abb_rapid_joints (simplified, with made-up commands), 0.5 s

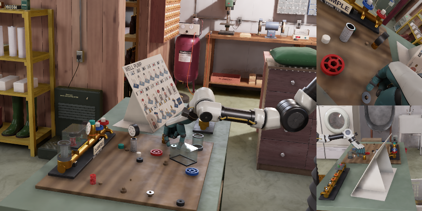R joints 29 5 68 -18 -67 39, 588 -334 908, 0 0 -100, 79 -61 0, 17, tips 15 24 124, 15 69 125, 6 44 74, -9 40 66, -21 39 59. Torso joints 446. Base. Camera 795 1098 1482, -9 -96 -28, -100 8 4
MoveAbsJ [28.7,5.0,68.4,-18.2,-67.0,38.8], v10, fine, tool0;
g_MoveTo 17.5;
Set_thumb [14.9,23.8,124.4];
Set_index [15.4,69.0,125.4];
Set_middle [5.8,43.5,74.1];
Set_ring [-9.4,40.0,65.9];
Set_little [-21.0,39.5,59.2];
Set_torso [445.7];
Set_base [0.0,0.0,0.0];

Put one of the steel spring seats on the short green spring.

g_MoveTo 4.9;
Set_thumb [15.0,31.8,124.4];
Set_index [15.5,60.2,125.5];
Set_middle [5.7,43.5,74.1];
Set_ring [-9.4,39.9,65.0];
Set_little [-21.6,39.4,59.2];
Set_base [-0.2,0.0,0.0];
